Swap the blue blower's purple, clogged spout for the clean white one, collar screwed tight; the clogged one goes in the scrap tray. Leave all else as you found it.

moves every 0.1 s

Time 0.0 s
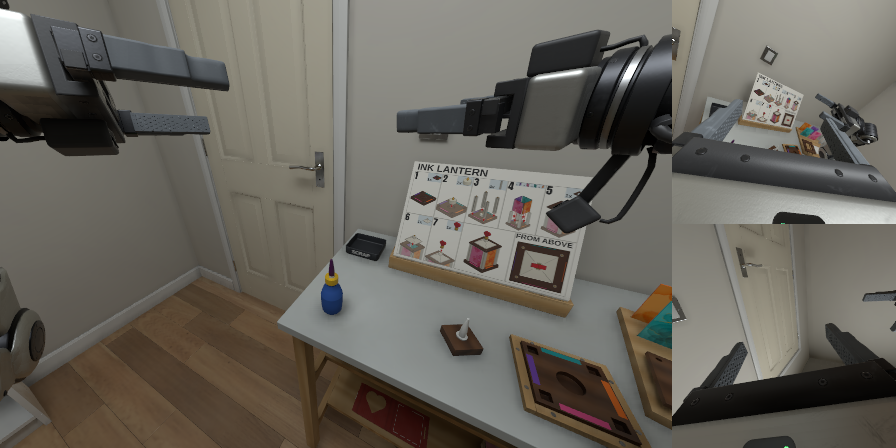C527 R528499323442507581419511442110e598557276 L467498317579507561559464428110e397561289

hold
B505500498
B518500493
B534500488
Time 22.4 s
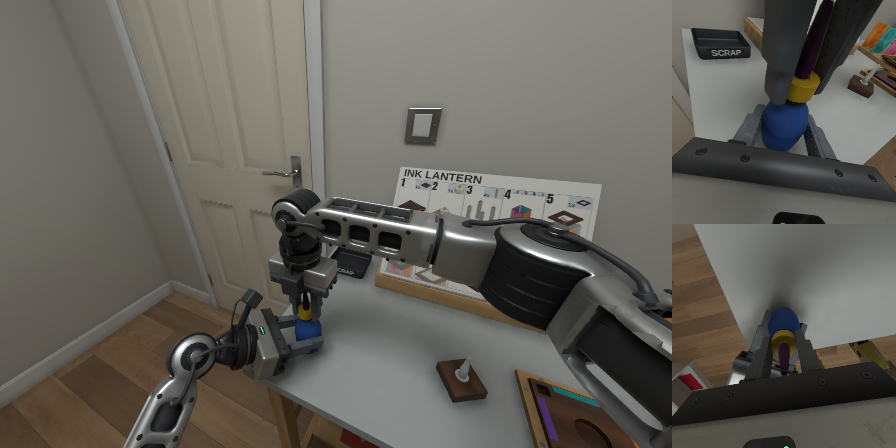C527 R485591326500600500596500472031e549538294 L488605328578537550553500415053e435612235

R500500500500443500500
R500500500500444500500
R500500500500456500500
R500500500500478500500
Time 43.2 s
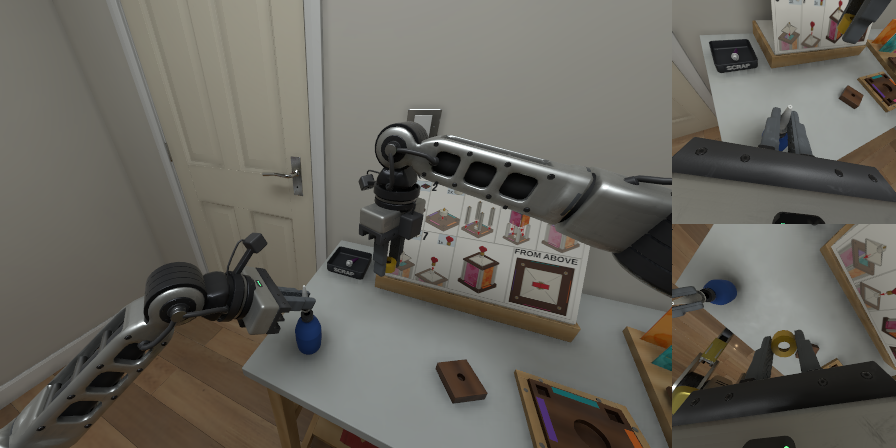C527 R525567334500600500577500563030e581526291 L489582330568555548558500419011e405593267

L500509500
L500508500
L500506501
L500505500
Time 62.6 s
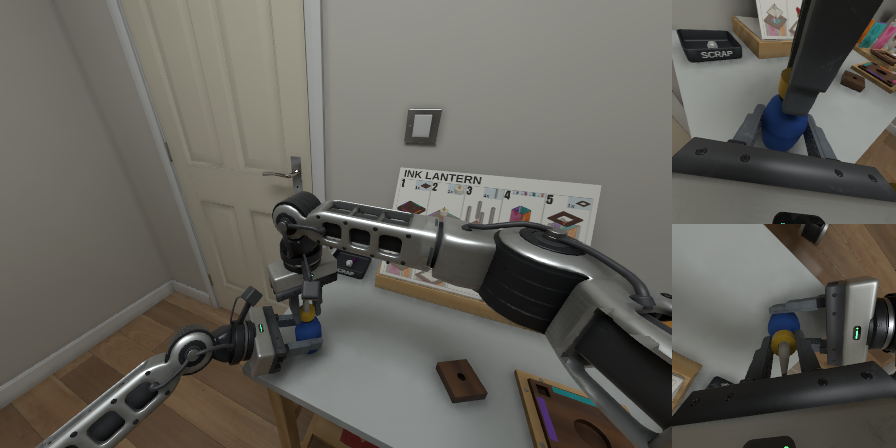C527 R487591328500600500408500461030e552538296 L491604330582537543546500411053e402596250

R500500500500557500500
R500499500500556500500
R500500500500556500500
R500500500500557500500
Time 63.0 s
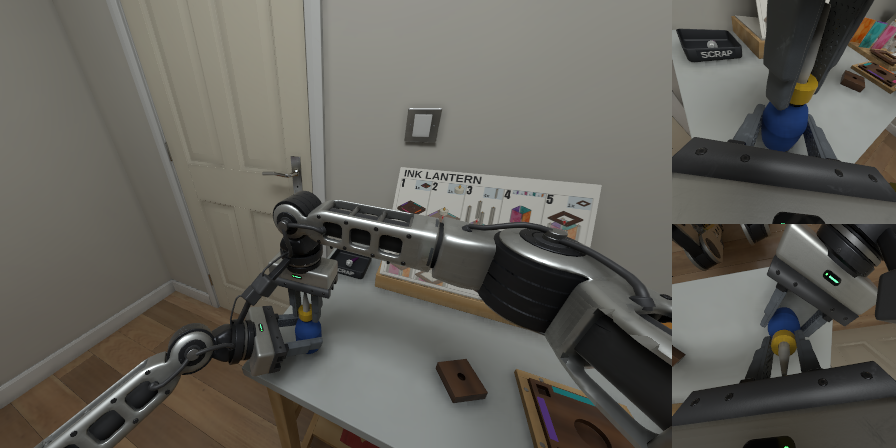C527 R485592326499600500409499541030e550539294 L488605328582537543546500411053e400597248

R500500500500557499500
R500499500500557499500
R500500500500557500500
R500500500500544500500
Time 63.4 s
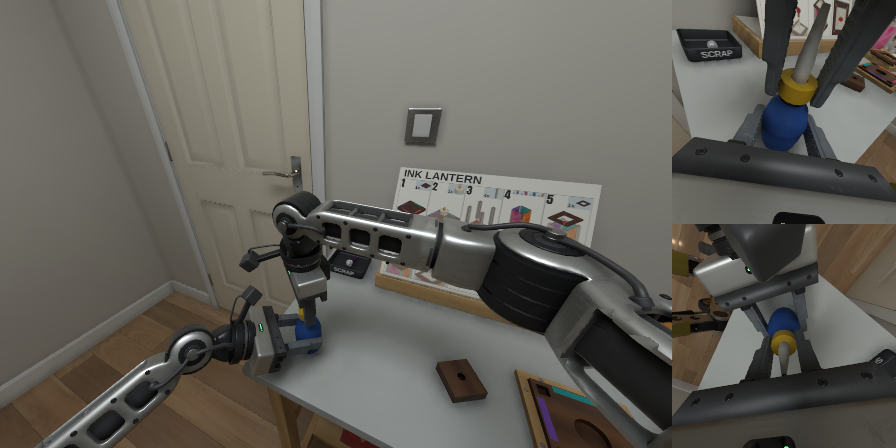C527 R485592326500600500460500592030e550539294 L488605328582537543546500411053e400597248

R500500500500522500500
R500499500
hold
R500499500500500500500
R500500500500500500513
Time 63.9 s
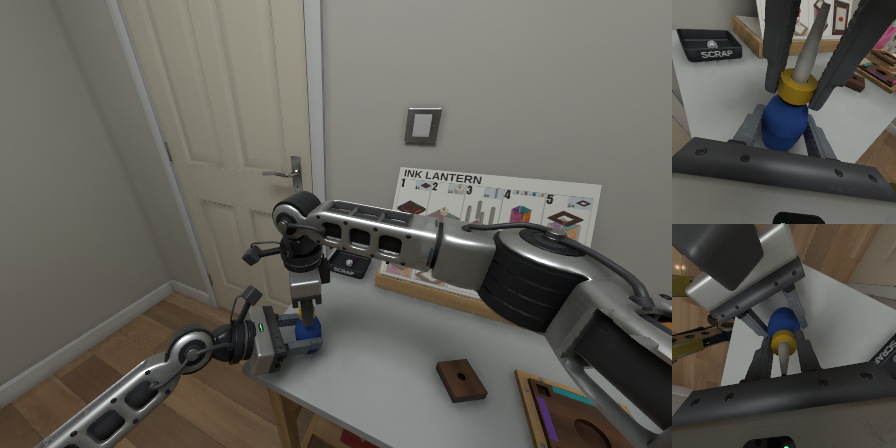C527 R485592326500600500478500598030e550539294 L488605328582537543546500411053e400597248

hold
hold
hold
R500500500500488500500
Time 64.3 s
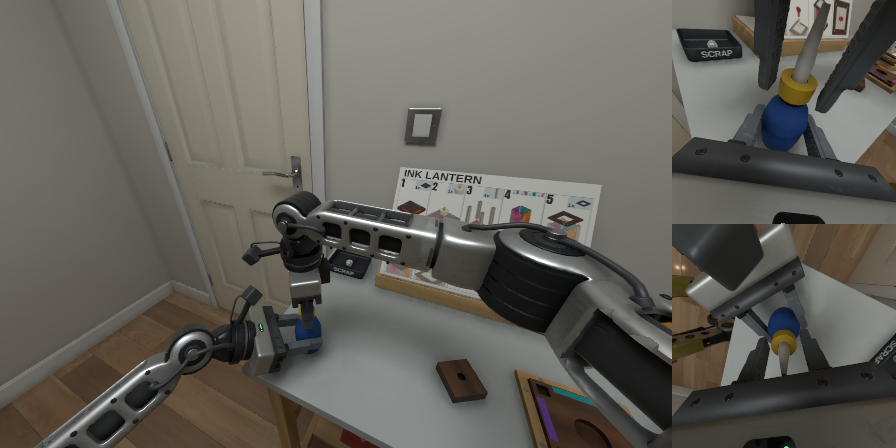C527 R485592326500600500478500598043e550539294 L488605328582537543546500411053e400597248

R500500500500466500500
R500500500500449500500
R500500500500444500500
R500500500500443500500
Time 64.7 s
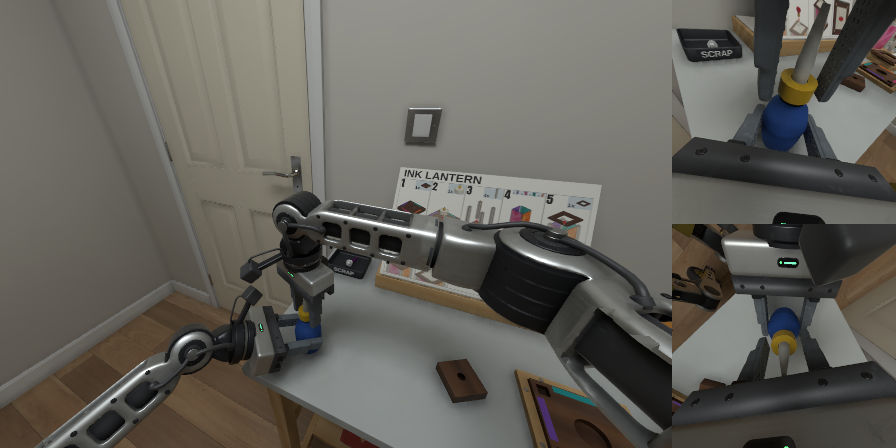C527 R485592326500600500424500566043e550539294 L488605328582537543546500411053e400597248

R500500500500443500500
R500500500500443500500
R500500500500444500500
R500500500500444500500
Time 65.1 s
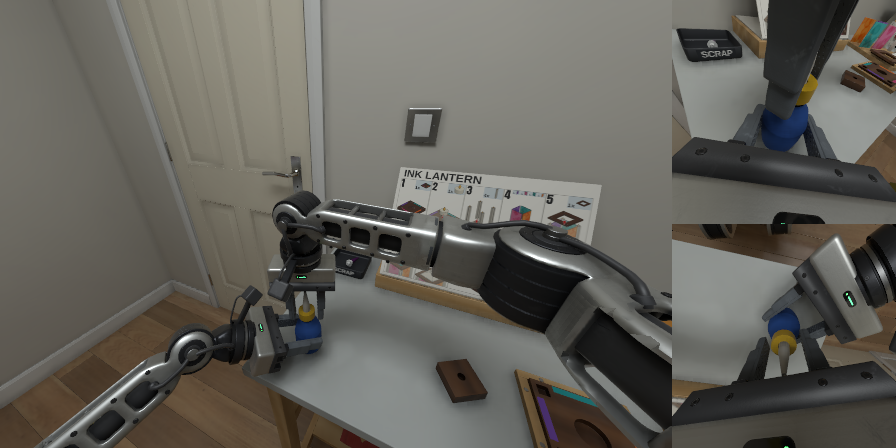C527 R485592326500600500400500498043e549539294 L488605328582538543546500411053e400597248

R500500500500443500500
R500500500500443500500
R500500500500443500500
R500500500500443500500
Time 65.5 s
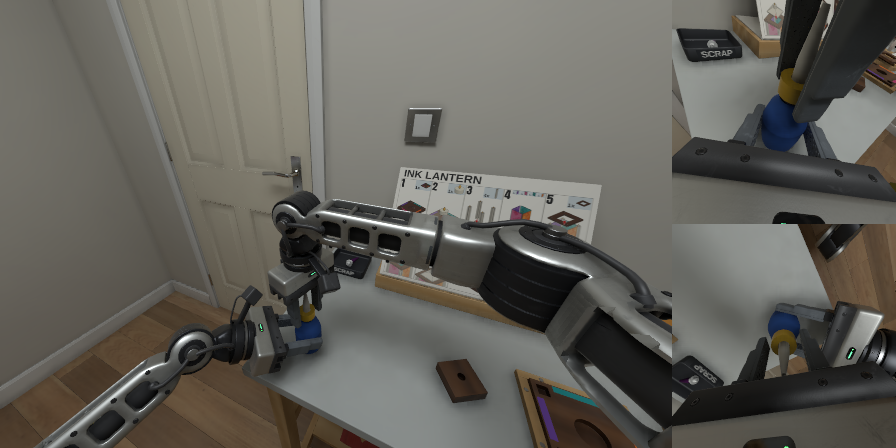C527 R485592326500600500442500418043e549538294 L488605328582538543546500411053e400597248

R500500500500443500500
R500500500500444500500
R500500500500444500500
R500500500500443500500
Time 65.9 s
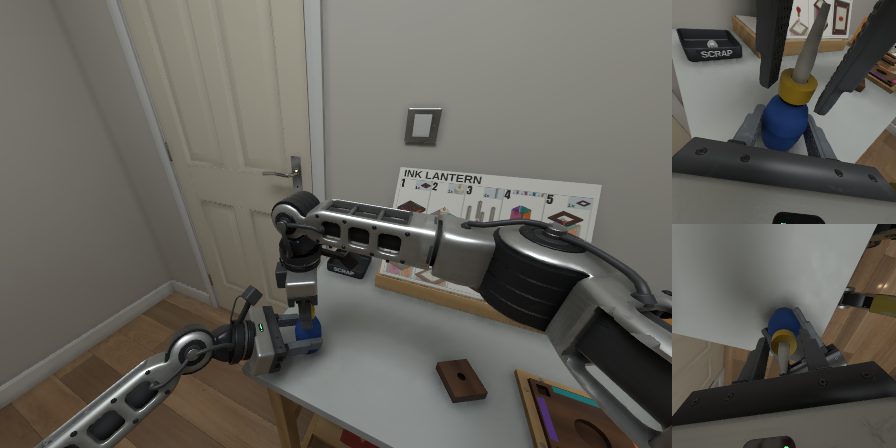C527 R485592326500600500521500402043e549538294 L488605328582538543546500411053e400597248

R500500500500443500500
R500500500500443500500
R500500500500443500500
R500500500500444500500
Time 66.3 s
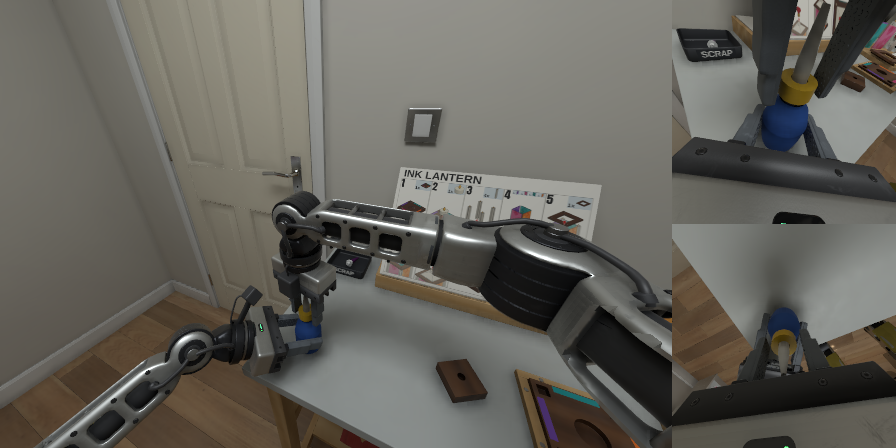C527 R485592326500600500587500451043e550538294 L488605328582538543546500411053e400597248

R500500500500444500500
R500500500500443500500
R500500500500443499500
R500500500500456499500
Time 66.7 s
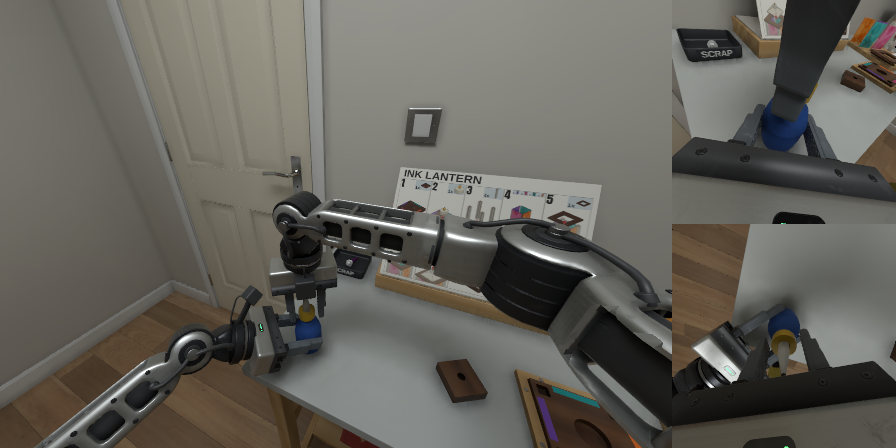C527 R485592326499600500598500521043e550538294 L488605328582538543546500411053e400597248

R500500500500478500500
hold
hold
hold
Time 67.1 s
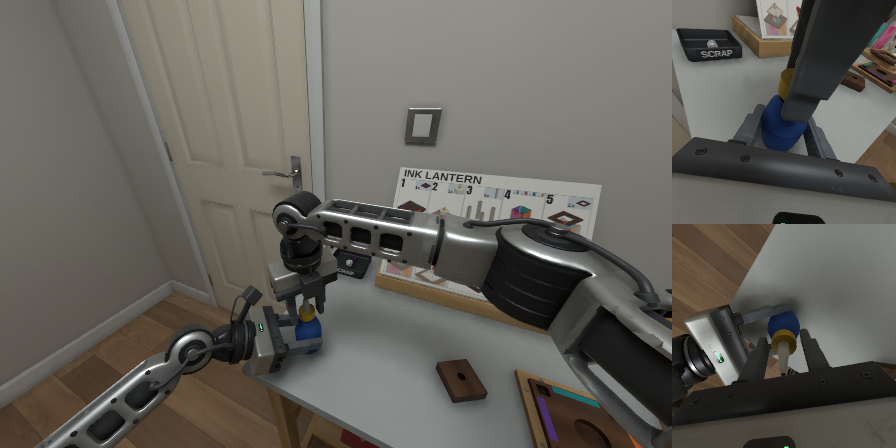C527 R485592326500600500587500549043e550538294 L488605328582538543546500411053e400597248

R500500500500500500460
R500500500500500500460
R500500500500500500469
hold
R500500500500512500500
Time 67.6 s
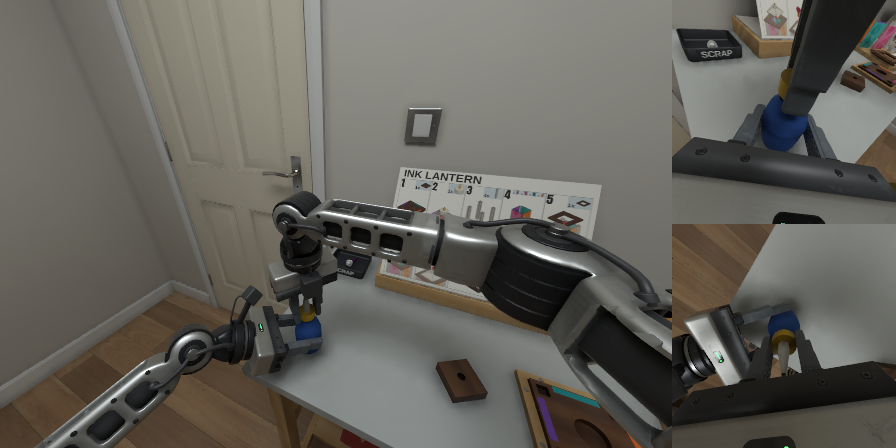C527 R485592326500600500587500549031e550538294 L488605328582537543546500411053e400597248

R500500500500535500500
R500500500500551500500
R500500500500556500500
R500500500500556500500e500503500
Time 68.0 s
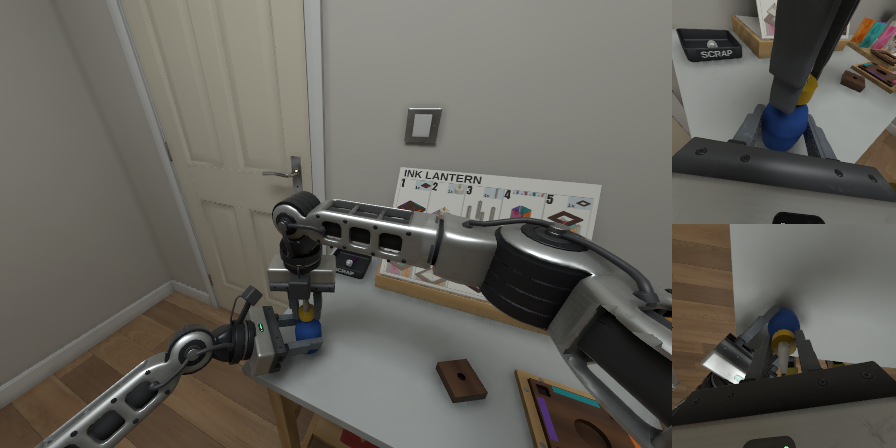C527 R485592326500600500599500487031e550538294 L488605328582537543546500411053e400597248

R500500500500557500500
R500500500500557500500
R500500500500557500500
R500500500500557500500
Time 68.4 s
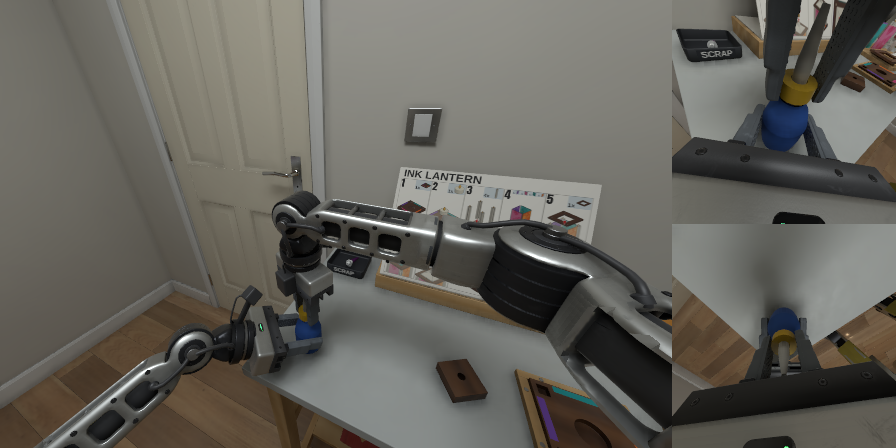C527 R485592326500600500557500418031e549538294 L488605328582537543546500411053e400596248

R500500500500557500500
R500500500501556500500
R500500500501556500500
R500500500501557500500
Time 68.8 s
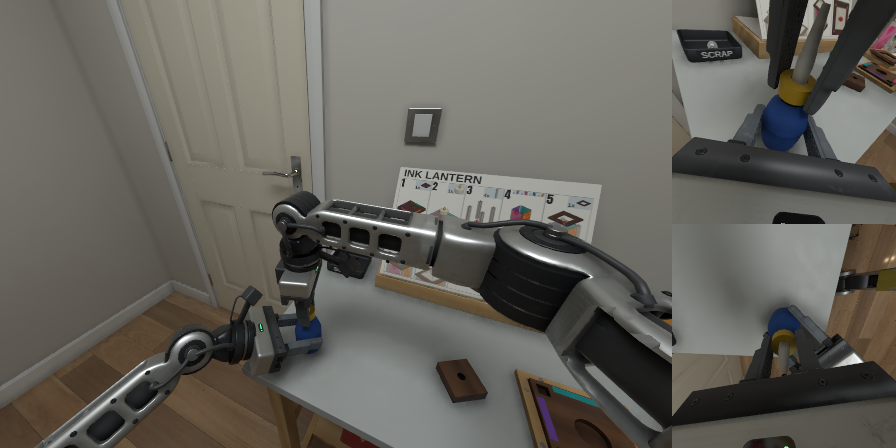C527 R485592326500600500478500402031e549538294 L488605328582537543546501411053e400596248

R500500500500557500500
R500500500500557500500
R500500500501557500500e500503500 Le500499500
R500500500501557500500
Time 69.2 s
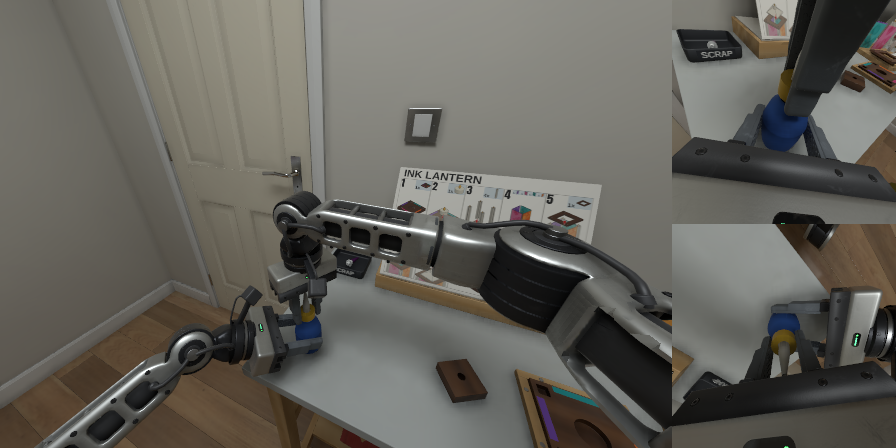C527 R485592326499600500413499451031e550539294 L488604328582537543546501411052e400596248

R500500500500557500500
R500500500500557499500
R500500500500556499500
R500500500500556499500
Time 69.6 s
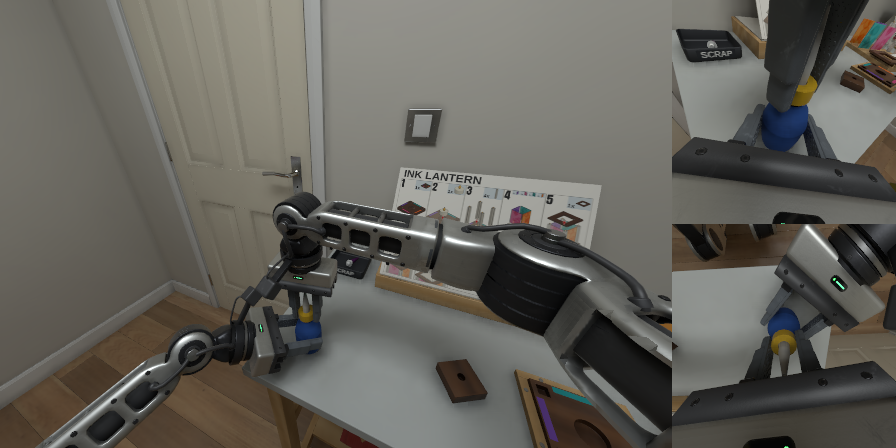C527 R487591328500600500405500531031e552538296 L491604330583537542545500411053e402595250

R500500500500557500500
R500500500500558500500
R500500500500558500500
R500500500500546500500
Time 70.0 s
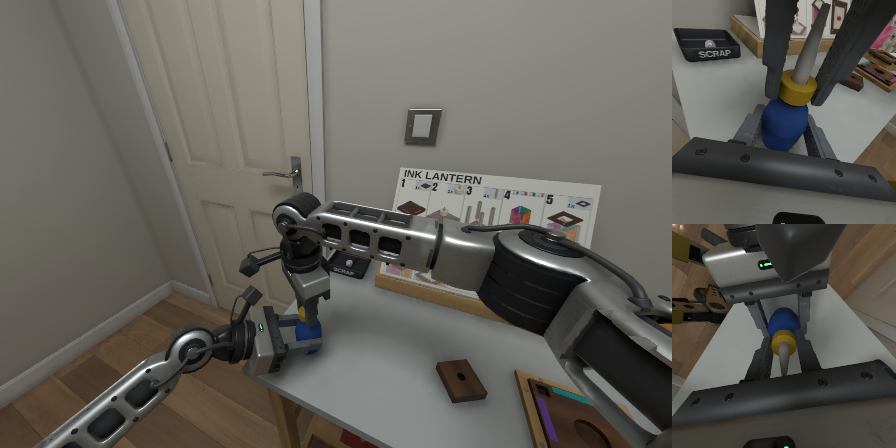C527 R487591328500600500458500591031e552538296 L491604330583538541545500410053e402595251

R500500501501524500500
R500500501501508500500
hold
R500500500
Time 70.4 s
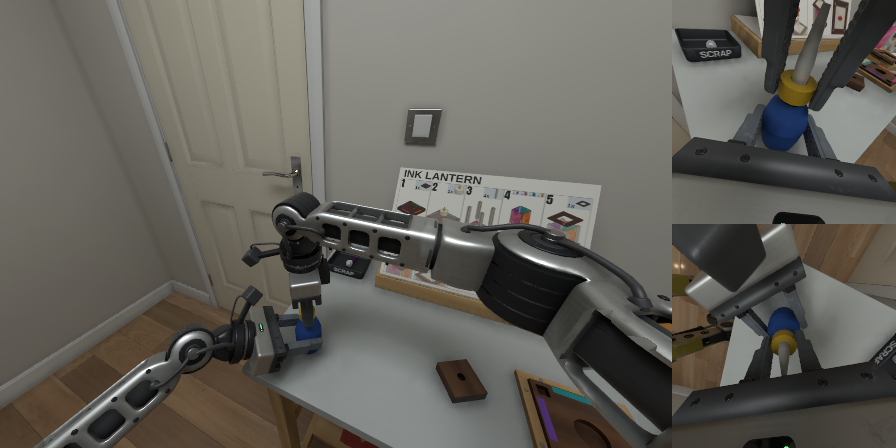C527 R487591328500600500478500598031e552538296 L491604330583538542545500411052e402595251

hold
R500500500500506500500
R500500500500516500500
R500500500500518500500
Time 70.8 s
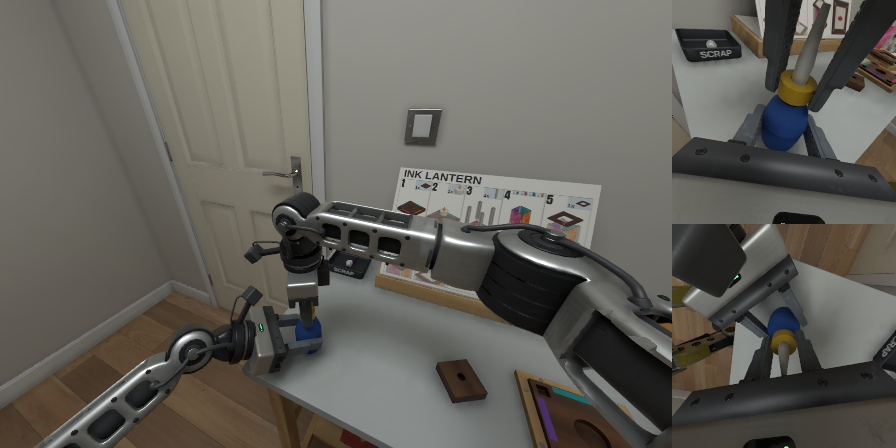C527 R487591328500600500492500600031e552538296 L491604330583537542545500411052e402595251

R500500500500510501500
R499500500500503501500
hold
hold
R499500500500501500520 L500500501500499500527
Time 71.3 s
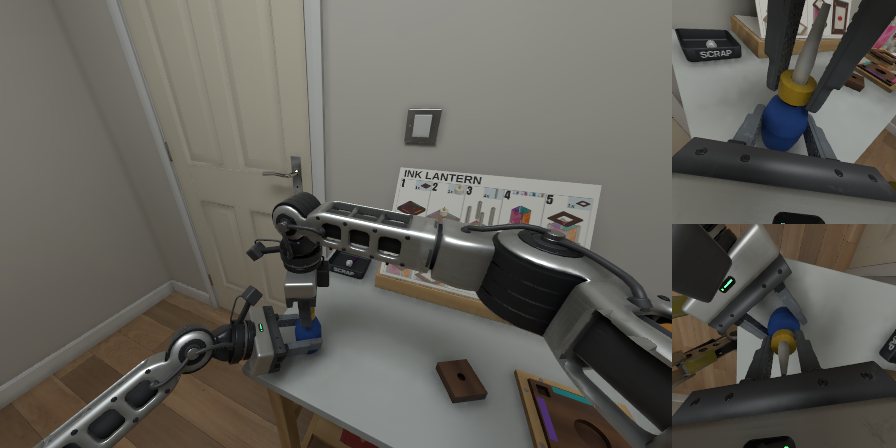C527 R487591328500600500496500600030e552538296 L490604330583538542545500411052e402595251

hold
R500500500
hold
R501496500 L498499499
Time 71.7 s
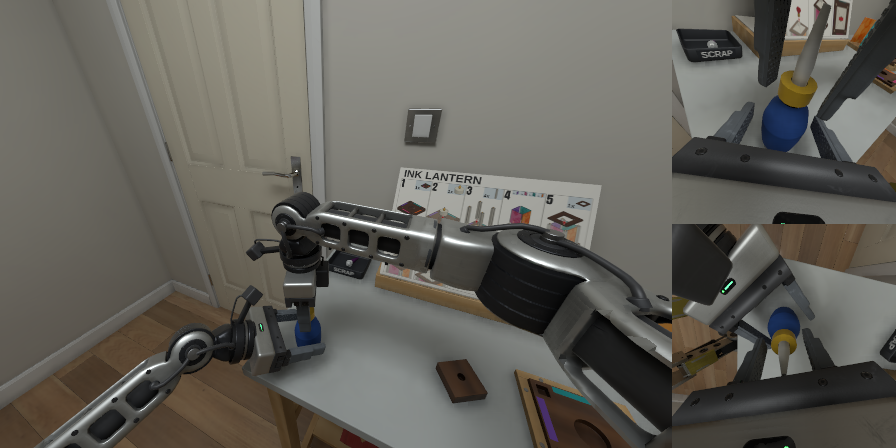C527 R487591328500600500497500600050e551538296 L491604330582537542546500411079e402595251

R500488500 L495498497
R500476500 L490495494
R500464500 L485493492
R502458501503500502500 L479491490499500501500
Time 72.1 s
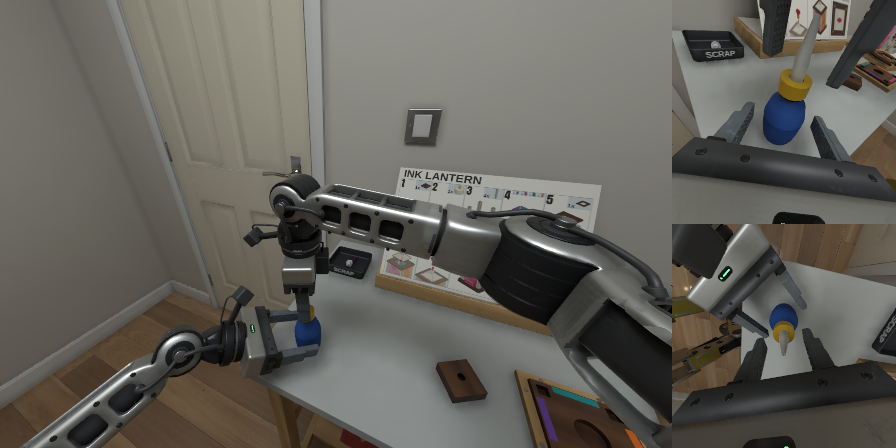C527 R487582328500600500497500600050e551533296 L487602328582538543546500411079e398593248

R506458501508500505500e520483499 L474488488498500503500
R516464501512500508500 L472484486497500505500
R527474501515500510500 L473481486496500507500
R537483500516500511500 L475480487496500508500
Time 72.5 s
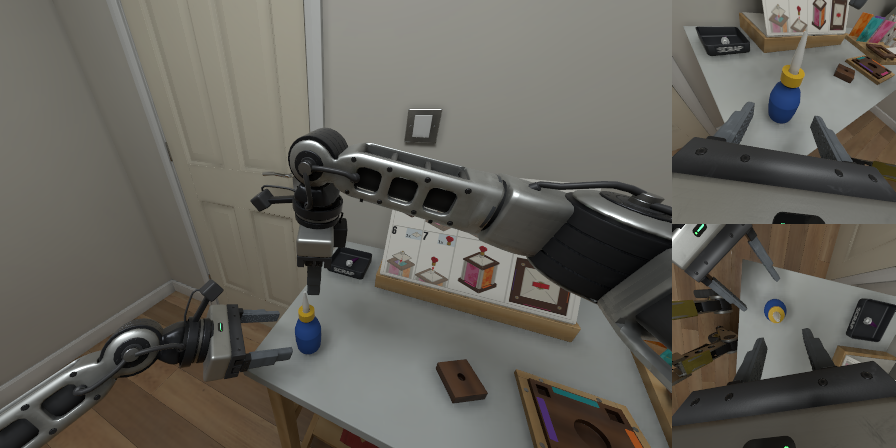C527 R494567329489598517498483599050e566528295 L475595322579545541546500411079e388582243

R543489498516500511500 L477481489496500507500e484476494
R543491498515499510500 L481484491497500506500
R538492498513499508500 L484487493498500505500
R530493498510500507500 L488491495498500504500
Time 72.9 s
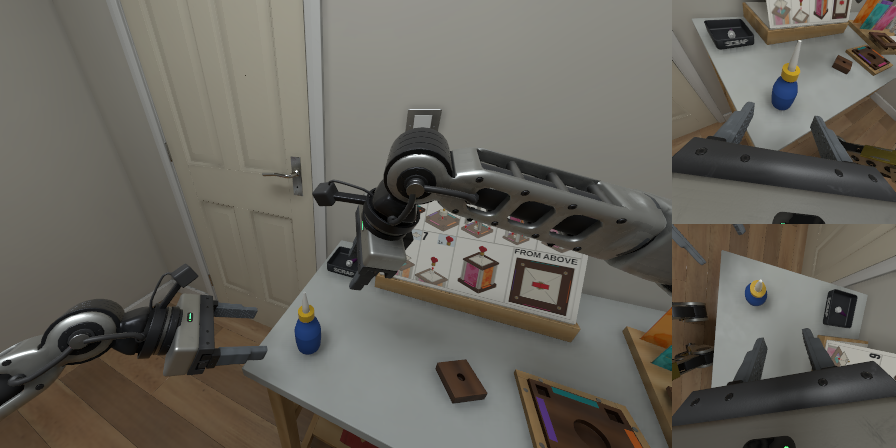C527 R511562328475589538502461592050e592531287 L466589318575554539546500411079e382574241

R520494499507500505500 L492494497
R511496500504500502500 L496497498499500501500
R504498500 L498499499
R501500500500500500500
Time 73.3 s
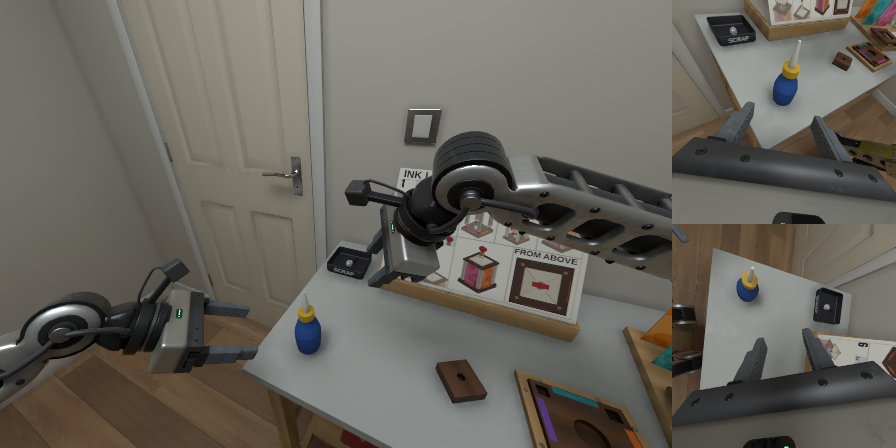C527 R517560328471585544504455589050e599533283 L464587317574556538546500411079e382572240

hold
hold
hold
hold
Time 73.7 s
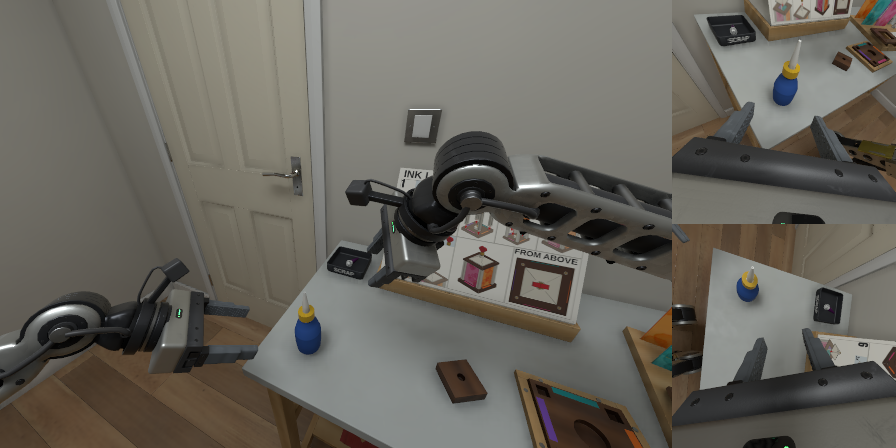C527 R517560328471585544504455589050e599533283 L464587317574556538546500411079e382572240

hold
hold
hold
